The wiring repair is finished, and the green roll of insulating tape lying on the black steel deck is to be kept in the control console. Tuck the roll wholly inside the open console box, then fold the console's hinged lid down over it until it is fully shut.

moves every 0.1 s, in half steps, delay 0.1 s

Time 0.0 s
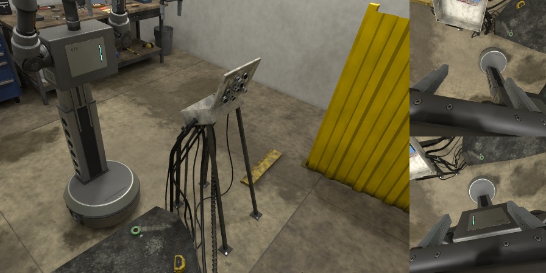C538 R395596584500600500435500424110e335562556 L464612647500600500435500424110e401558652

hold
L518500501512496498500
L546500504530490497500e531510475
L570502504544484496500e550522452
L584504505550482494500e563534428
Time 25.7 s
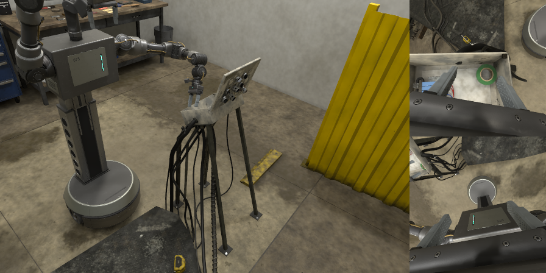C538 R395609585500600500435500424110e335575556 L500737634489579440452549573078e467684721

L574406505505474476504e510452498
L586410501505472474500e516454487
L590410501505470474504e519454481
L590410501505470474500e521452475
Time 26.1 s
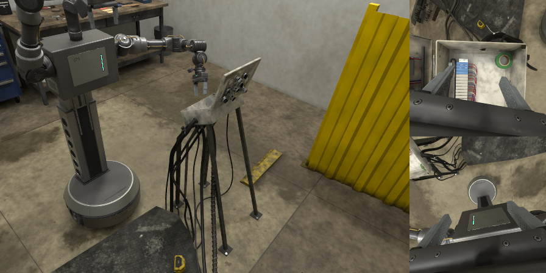C538 R395609584500600500435500424110e335576556 L513717636512581443448554566089e468674722

L588412503505470474504e519454475
Re502500500 L588412503505470474500e519452469
L588412503507470474504e517448465
L590410503507470472500e519442459
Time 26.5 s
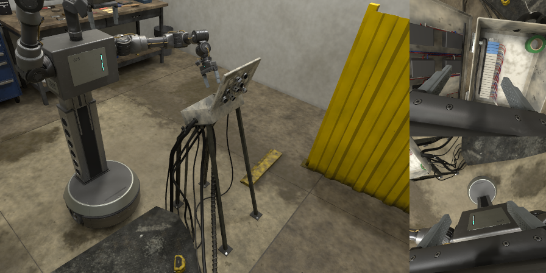C538 R395609584500600500435500424110e335575556 L531699637537578450446562557097e472665717

L588408503507470472504e518442457
L586408503507470472500e516448455
L588408505507470472504
L590410503507470472500
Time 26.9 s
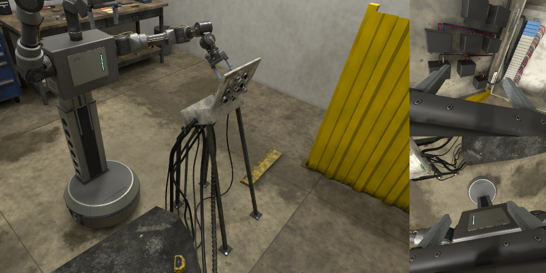C538 R395609584500600500435500424110e335575556 L548681638560572463447569549105e475654709

L590420503505470472500
L586448497505476478500
L580482493504484486500
L570514490502492492500
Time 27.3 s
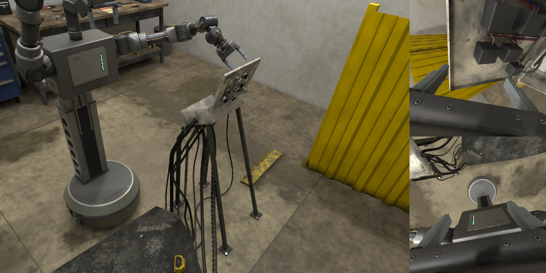C538 R395609584500600500435500424110e335575556 L566665639577561479451576542109e478647697

L558534488
L548540490
L540536489
L524524493
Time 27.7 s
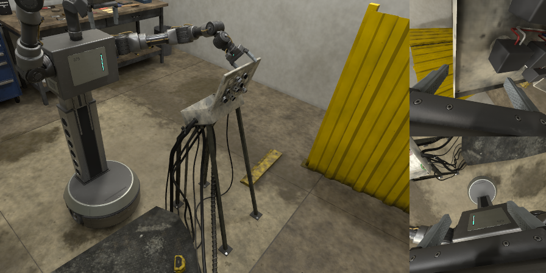C538 R395609584500600500435500424110e335575556 L578669637579559482452578540109e481648689

L508512494
hold
L498500500
hold
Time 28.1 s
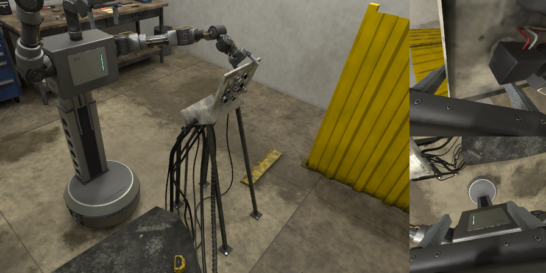C538 R395609584500600500435500424110e335575556 L581673636579558482452578541109e481649686

L488496510500500500487
L467486527
L444476546500500500466
L428472560
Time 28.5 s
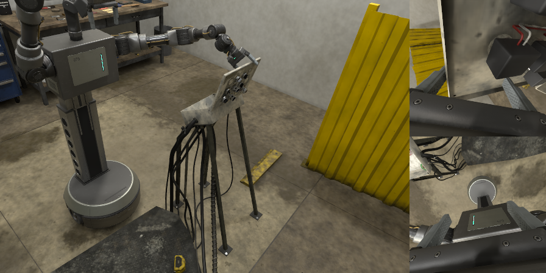C538 R396609584500600500435500424110e335575556 L579671638579558482452578540098e480649690

L416482569500504504465e471498591
L414492571498508506500e465504597
L415508571496512510481
L418518567494514510500
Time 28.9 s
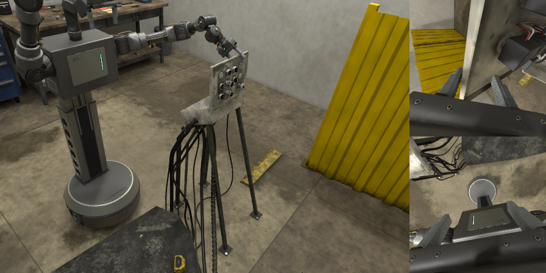C538 R394609585500600500436500424110e335575556 L563665650579558479453579540052e475649708

L416524567492514508500
L416530565488516506500
L418538561488516504500
L420550555488516504500
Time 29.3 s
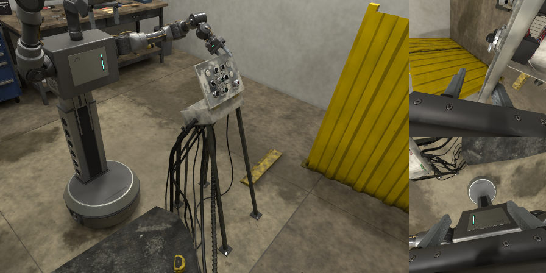C538 R396609585500600500435500424110e335575556 L545671666573561467452578540047e460657733

L426562549488518506500
L432574544488518506500e407530583
Re500504498 L443582536488518504500e412530567
L449588530488516504500e420524553
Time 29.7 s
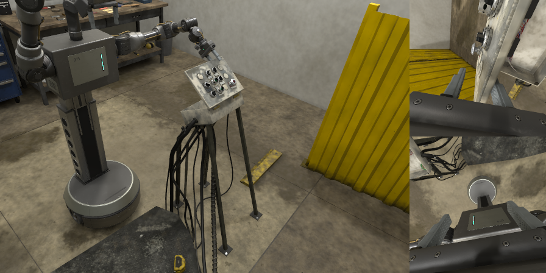C538 R396609585500600500435500424110e336576555 L532686676567560455454580539047e442663750

L457592527490512502500e431520542
L465598523494506498500e437516534
L473600519494502494500e453518522
L480602513490502490500e461522517
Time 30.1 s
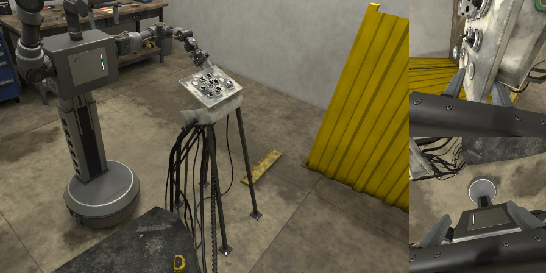C538 R396609585500600500435500424110e335576556 L524703681563557447456582537047e432666756

L486598510488500488500
L490590508488500486500
L492578506490500486500
L494566502490500488500
